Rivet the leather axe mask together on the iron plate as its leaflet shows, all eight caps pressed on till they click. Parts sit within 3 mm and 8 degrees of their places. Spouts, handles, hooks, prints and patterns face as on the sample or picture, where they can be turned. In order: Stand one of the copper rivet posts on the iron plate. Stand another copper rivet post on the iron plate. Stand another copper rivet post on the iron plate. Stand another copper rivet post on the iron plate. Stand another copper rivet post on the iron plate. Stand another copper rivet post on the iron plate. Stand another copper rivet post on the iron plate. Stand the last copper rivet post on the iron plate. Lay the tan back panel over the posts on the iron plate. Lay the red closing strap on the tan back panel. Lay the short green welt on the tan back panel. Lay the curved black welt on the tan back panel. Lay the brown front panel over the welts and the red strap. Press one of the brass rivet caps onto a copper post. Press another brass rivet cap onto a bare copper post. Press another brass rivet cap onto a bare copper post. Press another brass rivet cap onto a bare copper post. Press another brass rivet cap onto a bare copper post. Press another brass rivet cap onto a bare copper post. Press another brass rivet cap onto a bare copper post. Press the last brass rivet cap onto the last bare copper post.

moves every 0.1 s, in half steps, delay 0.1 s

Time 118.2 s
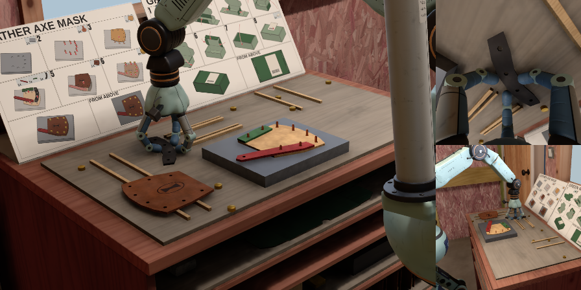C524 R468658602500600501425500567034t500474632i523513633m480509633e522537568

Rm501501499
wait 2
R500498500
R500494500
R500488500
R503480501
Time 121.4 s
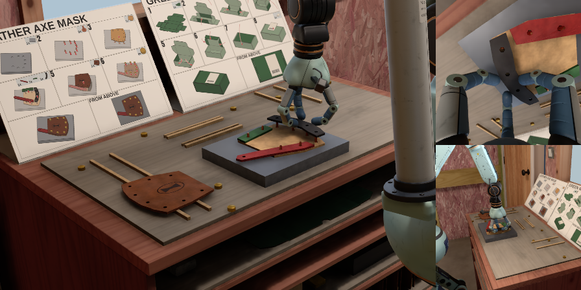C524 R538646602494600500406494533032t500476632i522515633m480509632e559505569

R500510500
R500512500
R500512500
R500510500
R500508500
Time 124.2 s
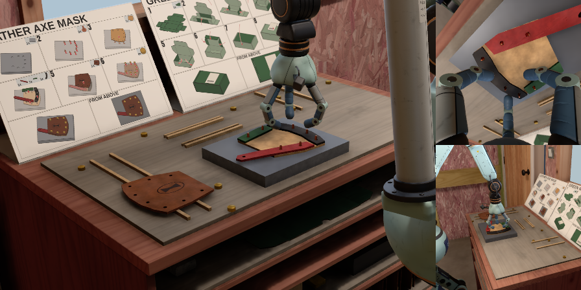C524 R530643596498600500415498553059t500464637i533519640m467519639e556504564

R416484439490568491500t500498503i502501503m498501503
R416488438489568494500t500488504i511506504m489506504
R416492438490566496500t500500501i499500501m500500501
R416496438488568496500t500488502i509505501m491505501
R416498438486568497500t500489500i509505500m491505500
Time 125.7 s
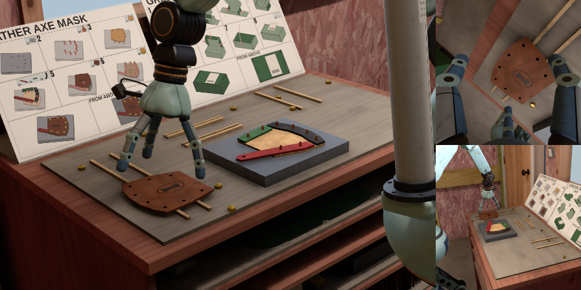C524 R464640546478595478568531566142t500419647i570541647m428541647e530512547

R485508489499514503500
R495502498
hold
hold
R500514500
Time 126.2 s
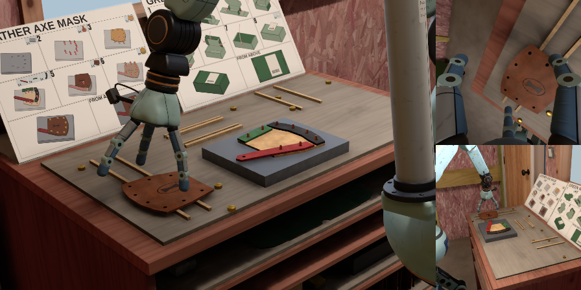C524 R460641543473594480575534557142t500418647i571541646m428541647e528514546

R501528502
R501530502
R500524500
R502518499
R500512500
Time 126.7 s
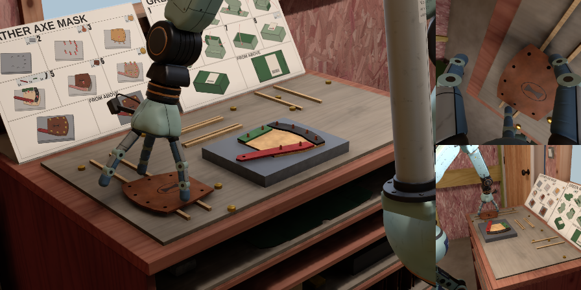C524 R460647544473594480575534557142t500418647i571541646m428541647e526517547

R500506500
Rm501500500
Ri501500500
Rm502500499
Rt500506499i494497500m506497499
R500502500t500512500i489494500m511494500
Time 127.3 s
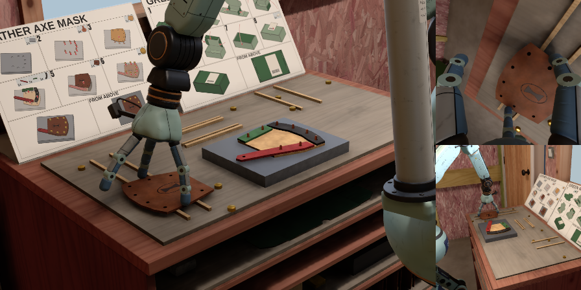C524 R460649544473594480575534557142t500418647i571540647m429541646e525518547

R501502502m511494500
R503500501t500503501i497500502m504499502
R503498501t500498501i492498504m510498504
R503498503t500500502i488496505m512496505
hold
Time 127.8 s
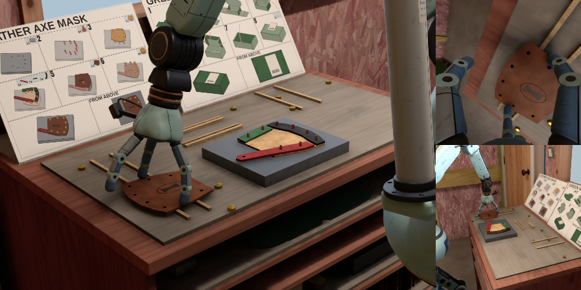C524 R461649544473594480575534557137t500427648i569537646m432537646e525518547

R501500502
R503500501m512497503
hold
R501498502
R501496502
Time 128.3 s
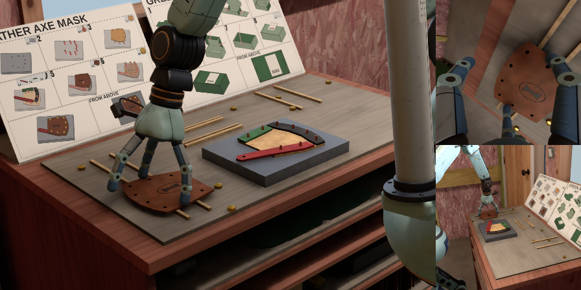C524 R461649544473594480575534557134t500429649i569536647m432535647e525518547

R501492502
R500488500
R500488500
R502492499
hold
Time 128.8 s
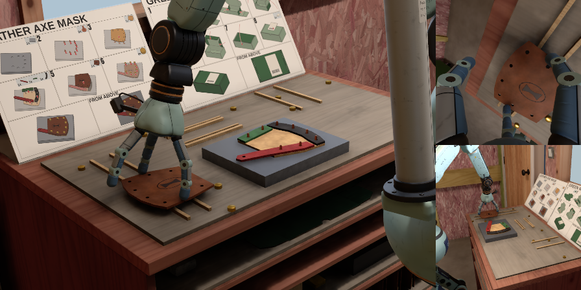C524 R461646544473594480575534557134t500429649i569536647m432535647e526516547

hold
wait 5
R502496504500498500500
R505492507500492500500
R513490510500484500500
R519488514500476500500
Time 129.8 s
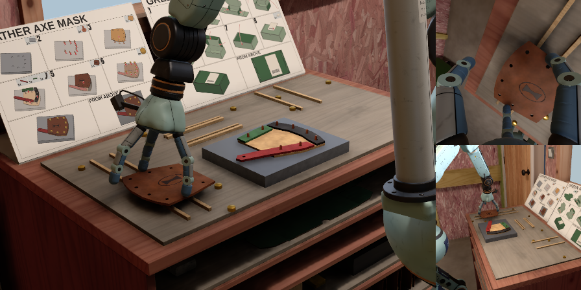C524 R462645545474594478573534560134t500429649i569536647m432535647e527516547

R526488520500466500500
R533488527500458500500
R540490533500448500500
R546490537500440500500
R549490540499436498500
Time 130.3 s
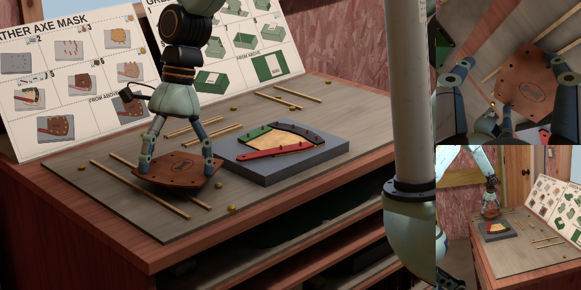C524 R471642552484594470544534583134t500429649i569535647m432535647e531514552

R552490541501434497500
R550490542502432499500
R552492541500432500500
R552492541499432498500
R551494539501432497500
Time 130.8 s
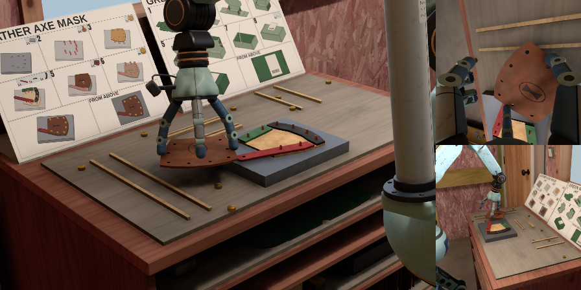C524 R486639563505594466486534593134t500429649i569535647m432535647e534515558

R549494540502432499500
R551494539500432500500
R553494539500432500500
R553496539501432497500
R551496539502432499500
